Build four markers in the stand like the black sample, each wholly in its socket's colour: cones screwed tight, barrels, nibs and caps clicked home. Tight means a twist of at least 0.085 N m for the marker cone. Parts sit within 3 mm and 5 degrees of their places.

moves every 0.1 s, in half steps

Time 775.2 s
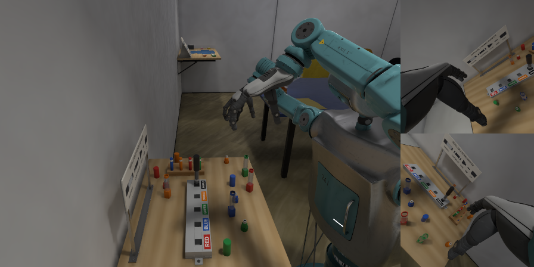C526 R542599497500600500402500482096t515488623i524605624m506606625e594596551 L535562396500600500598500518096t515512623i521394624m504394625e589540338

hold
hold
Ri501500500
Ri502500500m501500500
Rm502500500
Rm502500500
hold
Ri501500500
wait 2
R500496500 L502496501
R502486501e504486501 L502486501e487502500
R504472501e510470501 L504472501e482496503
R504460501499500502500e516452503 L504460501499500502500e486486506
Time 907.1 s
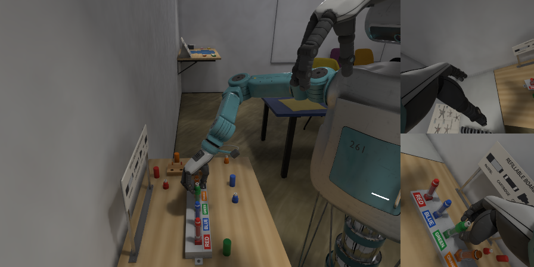C526 R496634425500600500409500458021t510526624i524563625m506561625e542569502 L547522344500600500585500552096t515512623i521394624m504394625e611517317

R504440501500496500500t504490500i500511500m500512500
R509438505501490498500t504494500
R526458512501482498500t503497500
R545486523500476500500t502501500
R561514532500470500500m500501500
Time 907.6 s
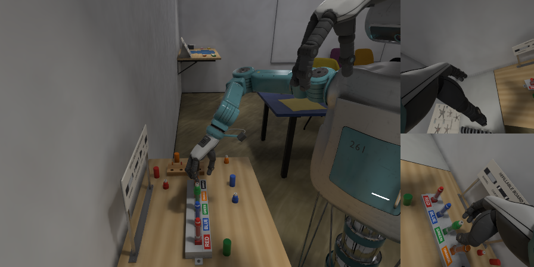C526 R503624428500600500416500446039t514520624i524573625m506573625e547563508 L547522344500600500585500552096t515512623i521394624m504394625e611517317

R570532537500464500500t501501501i499500500
R572544537500460500500
R571550535499460497500
R567554533499462497500
R565558533500462500500
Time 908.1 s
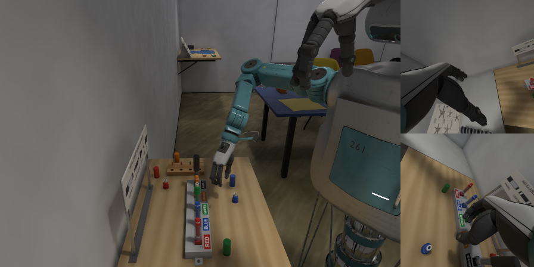C526 R520635436501600500438500422038t515520625i523573625m506573625e557557518 L547522344500600500585500552096t515512623i521394624m504394625e611517317

R561562532500460500500
R558562529501462498500
R543556522501470498500
R527546513500476500500
R513528506500486500500
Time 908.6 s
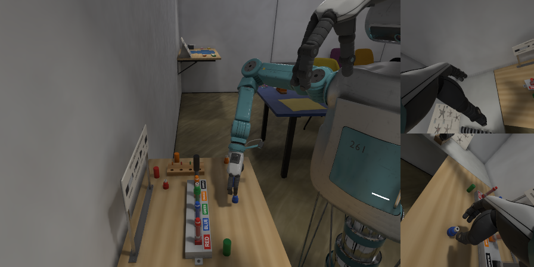C526 R533651443500600500465500406038t515520625i523573625m506573625e559558519 L547522344500600500585500552096t515512623i521394624m504394625e611517317

hold
hold
hold
hold
R503520499t500506500i500495500m500495500
R503538499
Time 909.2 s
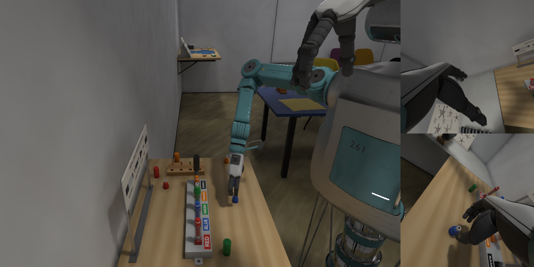C526 R533653443500600500466500406036t515521625i523572625m506572625e558559519 L547521344500600500585500552096t515512623i521394624m504394625e611517317

R503546499t500506500
R500544500t500505500i500495500m500495500
R500536500t500505500i500495500m500495500
R500524500t500505500i500495500m500495500
R500512500t500505500i500495500m500495500
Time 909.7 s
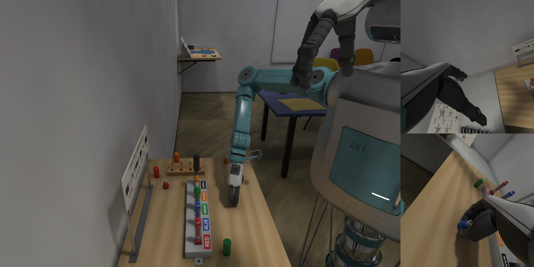C526 R534663443501600500466500406021t515529625i524565625m506565625e555565516 L547521344500600500585500552096t515512623i521394624m504394625e611517317

Rt500502499i500499500m500499500
Rt501506498i500498499m500499499
Rt501509497i500497499m500498499
Rm500497499
hold
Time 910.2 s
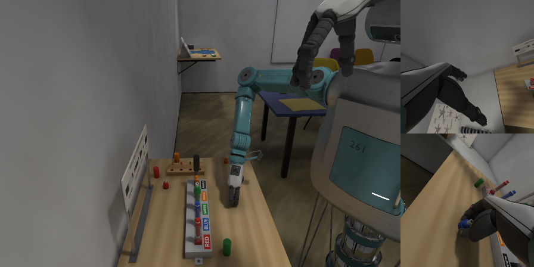C526 R534663443500600500466500406018t515531624i524564625m506564625e555565515 L547522344500600500585500552096t515512623i521394624m504394625e611517317

R498498499t501509498i499495499m500496499
R496486499m500495498
R492470493t501510497
R481454479
R467444465i499495498
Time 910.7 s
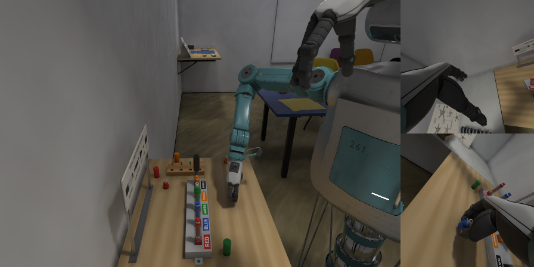C526 R532658441500600500466500406018t515531624i524564626m506564625e556563516 L547521344500600500585500552096t515512623i521394624m504394625e611517317

R454438452
R448436446
R444438443e468502473
R443442440e463504465
R440444437
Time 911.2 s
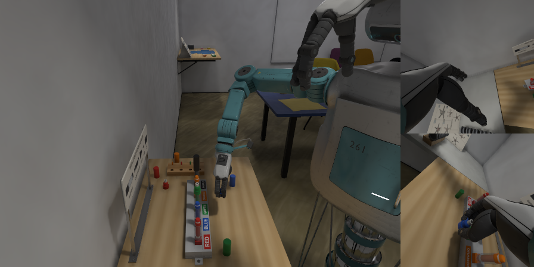C526 R520643429501600500466500406018t515531624i524564625m506564625e549563511 L547522344500600500585500552096t515512623i521394624m504394625e611517317

R440448437
R436450436
R436454436
R443466440
R451480449
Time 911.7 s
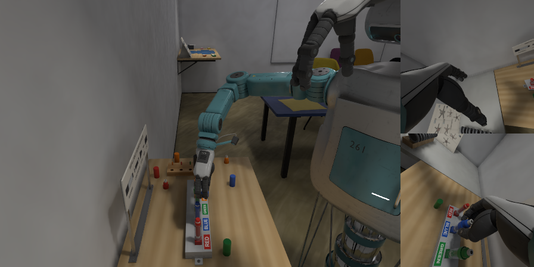C526 R502629411501600500466501406018t515531624i524564625m506564625e538566497 L547522344500600500585500552096t515512623i521394624m504394625e611517317

R468498467
R484514485
R495514496
hold
R500500500
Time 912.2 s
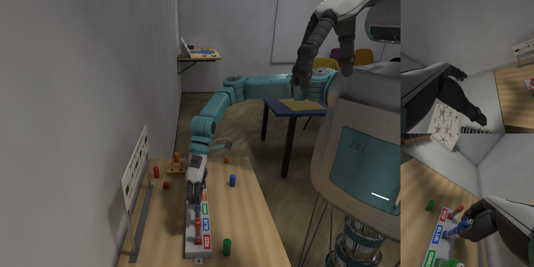C526 R498630406501600500466500406018t515531624i524564625m506564625e536568492 L547521344500600500585500552096t515512623i521394624m504394625e611517317

hold
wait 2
Re506522502
Re510538501
R500502500e511542499
Re511542497
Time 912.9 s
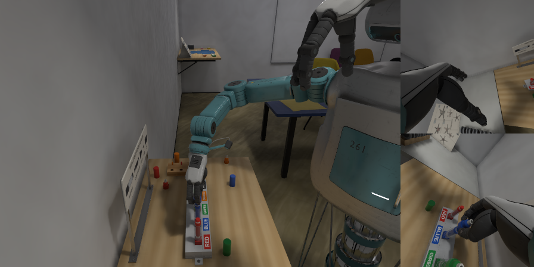C526 R498630406501600500466500406018t515531624i524564625m506564625e537574492 L547521344500600500585500552096t515512623i521394624m504394625e611517317

Re512544495
Re514546494
Re516548490
Re516550488
Re517552484
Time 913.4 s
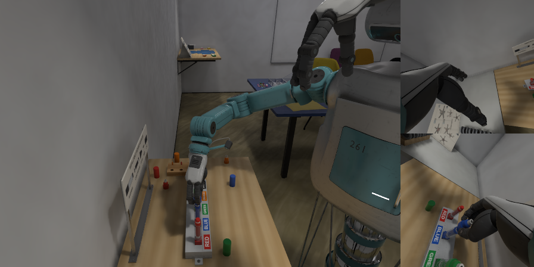C526 R498630406501600500466500406018t515531624i524564625m506564625e541586490 L547521344500600500585500552096t515512623i521394624m504394625e611517317

Re519554479
Re521556473
Re523556467
Re525556460
Re527556454
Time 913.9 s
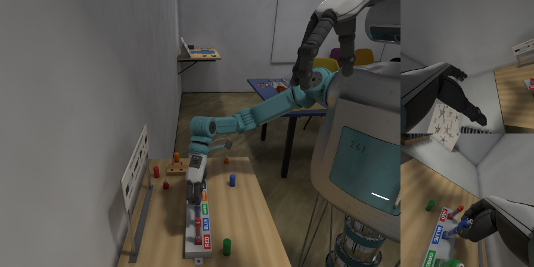C526 R498630406501600500466500406018t515531624i524564625m506564625e547601483 L547521344500600500585500552096t515512623i521394624m504394625e611517317

Re527554448
Re523544453
hold
hold
hold
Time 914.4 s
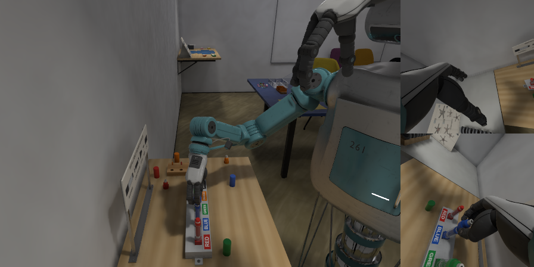C526 R498630406501600500466500406018t515531624i524564625m506564625e551609474 L547522344500600500585500552096t515512623i521394624m504394625e611517317

hold
hold
R501502503499500502500
R501504504
R500504506499500502500
R501504504497500503500
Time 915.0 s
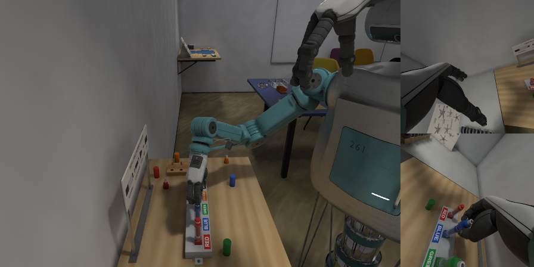C526 R498631407499600500466499406018t515531624i524564625m506564625e552609475 L547521344500600500585500552096t515512623i521394624m504394625e611517317

R501512503
R499520502500500500500t500509498i499494499m500495498
R498520499
R500518500
R502512501
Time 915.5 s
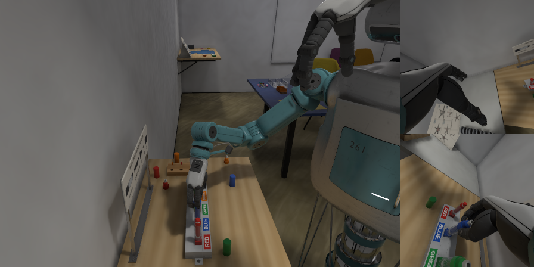C526 R498635407498600499466498406018t515531624i524563625m507563625e554611476 L547522344500600500585500552096t515512623i521394624m504394625e611517317

R502510501
hold
hold
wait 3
R501504498500538500500t502513496i499494498m499494498e523520493
R503504499500578500500t502514496
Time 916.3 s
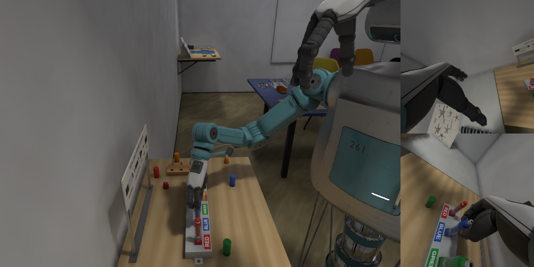C526 R498636407498600499457499410017t515531624i524563625m507563625e556612475 L547521344500600500585500552096t515512623i521394624m504394625e611517317

R503502499500596500500
R503502499500596500500i499493498m500493498
R501502496500596500500e535534429
R501502496502598501500
R501502496502598501500
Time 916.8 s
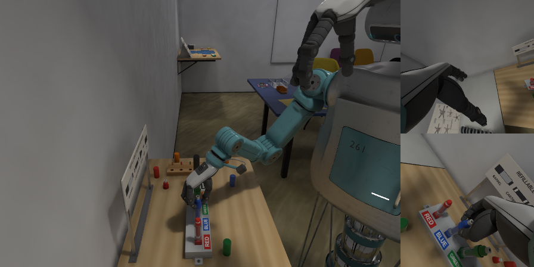C526 R498636406499600501404499474017t515531624i524563625m506563625e565621461 L547521344500600500585500552096t515512623i521394624m504394625e611517317

R501502496500598500500e502502421
R501502496500598500500e487490427
R501502498502598501500
R501502498502598501500
R499502496500590500500e505474397
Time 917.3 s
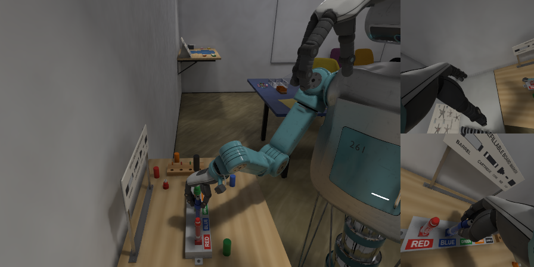C526 R498636406500600502418499558017t515531624i524563625m506563625e564619440 L547521344500600500585500552096t515512623i521394624m504394625e611517317

R501502496500558500500
hold
Re505498491
hold
hold
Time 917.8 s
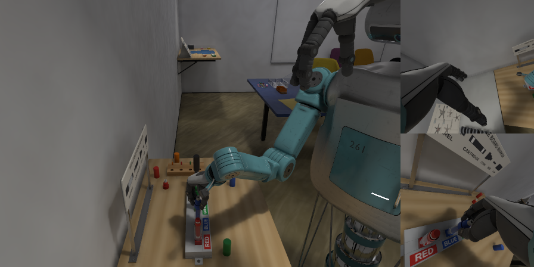C526 R498636406500600502435499576017t515531624i524563625m506563625e565616430 L547521344500600500585500552096t515512623i521394624m504394625e611517317

R500502500500498500500t502510497i498495498m500495498
R499502502500494500500t501503499i499498499m500498499
R496500505498486499500t500499500i500501500m500501500
R493500508496472499500t500499500i501501500m500502500
R491500508496440499500t500499500i501502500m500503500
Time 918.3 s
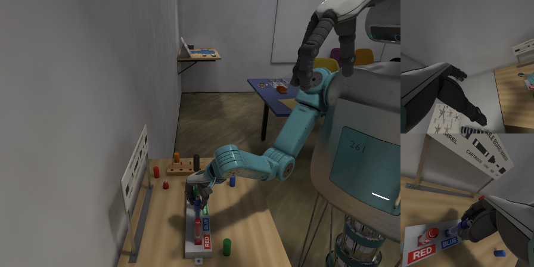C526 R498636406500600500427500568020t515529624i524564625m506564625e566618433 L547522344500600500585500552096t515512623i521394624m504394625e611517317

R495500503498408499500t499498500i500503500m500503500
R498500499500392500500t499495500i500506500m500506500e492518613
R500500500500388500500t499494499e480504624
R500500500500386500500t499494499i500504500
R501498498498386499500t500498500
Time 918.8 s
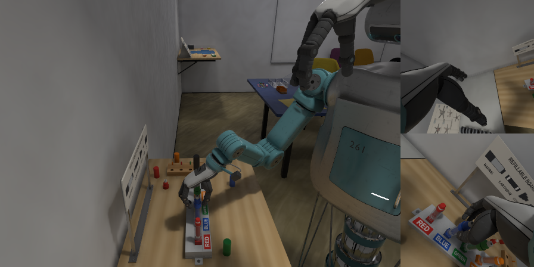C526 R497637406500600501402501482033t515523624i524570625m506571625e564621459 L547521344500600500585500552096t515512623i521394624m504394625e611517317

R501498498498388499500
R500498500498388499500
R500500500498388499500
R500498500498388499500
R500498500498388499500e443452495
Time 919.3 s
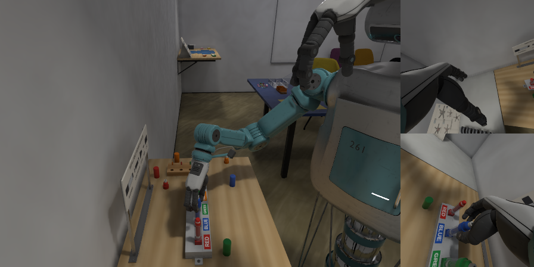C526 R498637406500600501464501407033t515523624i524571625m506571625e553611475 L547521344500600500585500552096t515512623i521394624m504394625e611517317

R500498500499388497500
R501498498499388497500
R500498500500388500500
R500498500500388500500
R500498500500396500500
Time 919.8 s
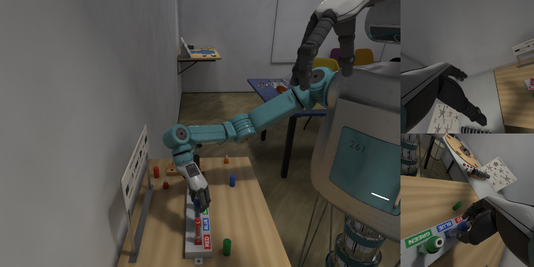C526 R498636406500600501561501420033t515523624i524571625m506571625e538596461 L547521344500600500585500552096t515512623i521394624m504394625e611517317

R500498500498434499500
R499500502500474500500
hold
hold
hold
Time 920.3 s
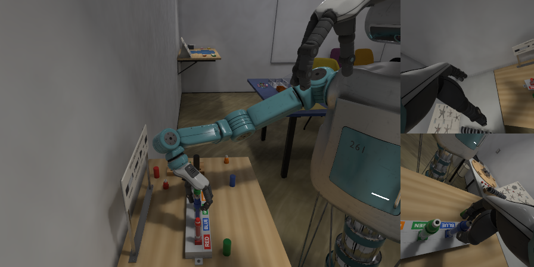C526 R498636406500600500582500442033t515523624i524571625m506571625e534591454 L547521344500600500585500552096t515512623i521394624m504394625e611517317

hold
R499500502499504502500t500505500i499496500m500496500
R499502502499506502500
R499502502500506500500t500505500i500496500
R500500500501506498500t500504500i500496500m500496500
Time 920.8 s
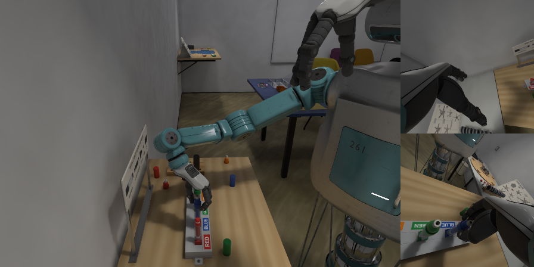C526 R498636407499600500580501439026t515527624i524567625m506567625e535591455 L547521344500600500585500552096t515512623i521394624m504394625e611517317

R500500500500506500500t500499500i500496500m500496500
R500500500500506500500i500496500m500496500
R500500500500506500500i500496500m500496500
R500500500500506500500i500496500m500496500
R500500500500506500500i500501500m500496500
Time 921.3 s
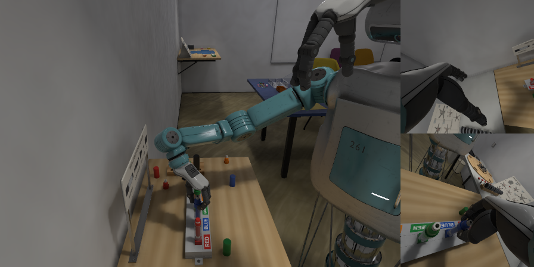C526 R498636406500600500576500435021t515526624i524562625m506562625e535592456 L547521344500600500585500552096t515512623i521394624m504394625e611517317

R499500502500512500500i500501500m500496500
R499502502500548500500t501504500i500498500m500499500
R500502500500588500500t501509498i499495499m500498498
R500502500500608500500t501514497i499492498m500496497
R501500498498614499500t502515496m500494497e561558565
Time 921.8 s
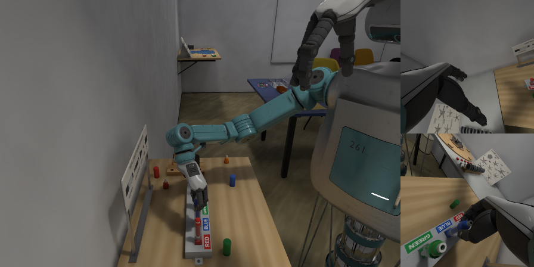C526 R498636407500600501532501405018t514528624i524561625m506561625e542601468 L547521344500600500585500552096t515512623i521394624m504394625e611517317

R501500498498614499500i499492498m500493498
R501500498499612502500
R501500498499612502500e555546511
R501500498498612499500m499493497
R501500498498614499500
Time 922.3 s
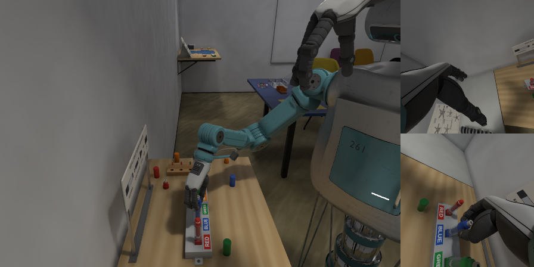C526 R497636406500600500435501424017t514528624i524560626m507560625e557614474 L547522344500600500585500552096t515512623i521394624m504394625e611517317

R501500498500614500500
R501500498500614500500
R501500498502612501500
R503500497502612501500
R503500497502614501500
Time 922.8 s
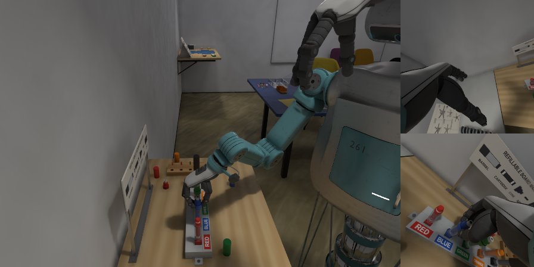C526 R497637406500600499401500516017t514528624i524560626m506560625e564621453 L547521344500600500585500552096t515512623i521394624m504394625e611517317

R503500497503614499500
R503498497503606499500e503474382
R503498497503566499500
R504500495503524499500
Re504496489
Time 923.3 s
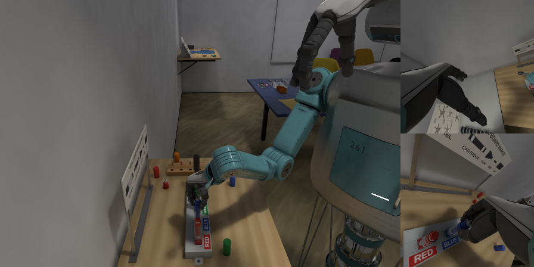C526 R498637406500600500436500577017t515528624i524561626m506560625e564617432 L547522344500600500585500552096t515512623i521394624m504394625e611517317

R503498499500500500500t502510498i499494498m500496499
hold
R501500498
Rt501507498i499495498m500497498
R501500498500498500500t500502499i499498499m500499499
R501500498500494500500t500499500i500501500m500501500
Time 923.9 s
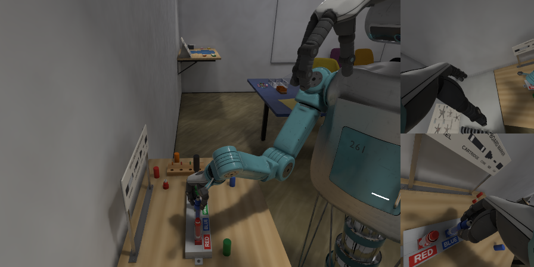C526 R498637406500600500436500577018t515528624i525561626m506561625e565617431 L547521344500600500585500552096t515512623i521394624m504394625e611517317

R497498501500484500500t500499500i500501500m500501500
R494500505500472500500t500498500i500502500m500502500
R495500503499444497500t500498500i500502500m500503500
R497500501501416498500t500495500i500507500m500507500
R499500502500402500500t500493500i500508500m500508500e499520596
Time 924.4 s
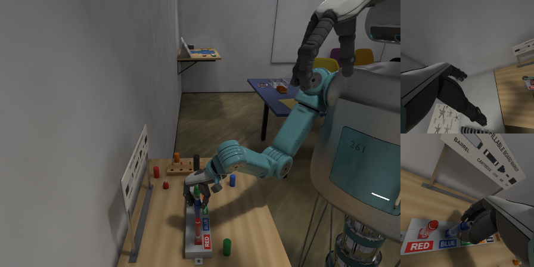C526 R497636406501600500411500545026t515524624i525565626m506565625e566620441 L547522344500600500585500552096t515512623i521394624m504394625e611517317

R500500500500400500500
R501500498498398499500t500499500i499503500e485496602
R501500498498398499500t500503500e477484602
R500500500498400499500
R500500500498400499500
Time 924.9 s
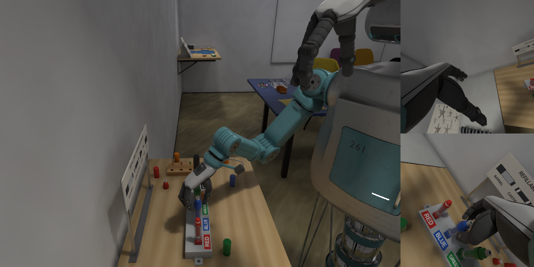C526 R497636406500600501410500456034t515522624i524571626m506571625e562619466 L547522344500600500585500552096t515512623i521394624m504394625e611517317

R500500500498400499500
R500500500498400499500
R500500500499398497500
R499500502499398497500e449458495
R499498502498400499500
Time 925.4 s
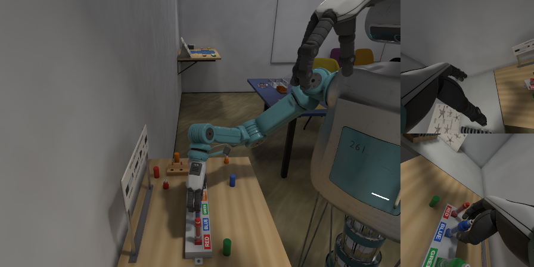C526 R498637406500600501481501402033t515523624i524571626m506571625e550608474 L547521344500600500585500552096t515512623i521394624m504394625e611517317

R500498500500400500500
R500498500500400500500
R500500500500398500500
R500500500500398500500
R500498500500406500500
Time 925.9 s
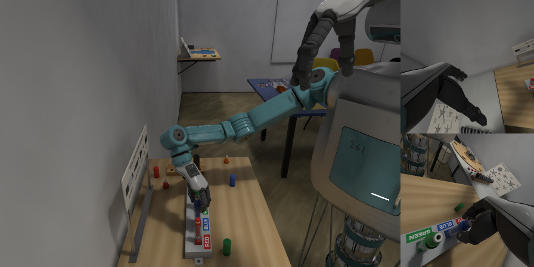C526 R498637406500600500567500426033t515523624i524571626m506571625e537595459 L547521344500600500585500552096t515512623i521394624m504394625e611517317

R500498500500440500500
hold
hold
hold
hold
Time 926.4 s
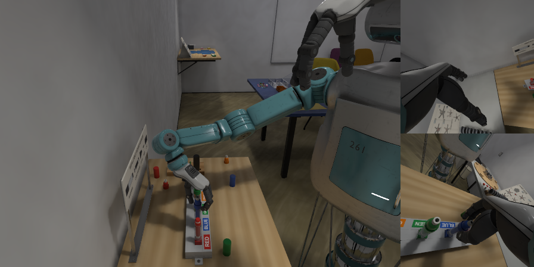C526 R498636406500600500584500446033t515523624i524571626m506571625e534590453 L547521344500600500585500552096t515512623i521394624m504394625e611517317

hold
R501502498500502500500t500505500i500494500m500495500
R501502498500504500500
R501500498500506500500t500505500i500494500m500495500
R500500500500506500500t500504500i500494500m500495500
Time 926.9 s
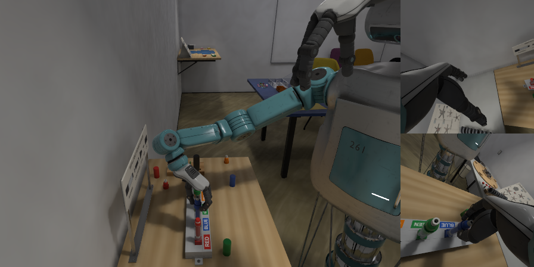C526 R498636406500600500583500444024t515527624i524565626m506566625e534590453 L547522344500600500585500552096t515512623i521394624m504394625e611517317

R500500500500506500500t500499500i500494500m500495500
R501500498500506500500t500499500i500494500m500495500
R501500498500506500500i500499500m500495500
R500500500500506500500i500500499m500495500
R499500502500506500500m500497500
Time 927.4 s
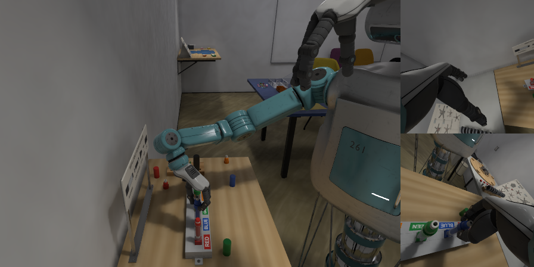C526 R498636406500600500579500439021t515525625i524561626m506560626e535591454 L547521344500600500585500552096t515512623i521394624m504394625e611517317

R499502502500512500500t501507499i499494499m500498499
R500502500500544500500t501513497i499492498m500497497
R500502500500580500500t501509498i499494499m500498498
R500500500500598500500t501510498m500497499
R500500500500600500500t503511498i499495499m500496499
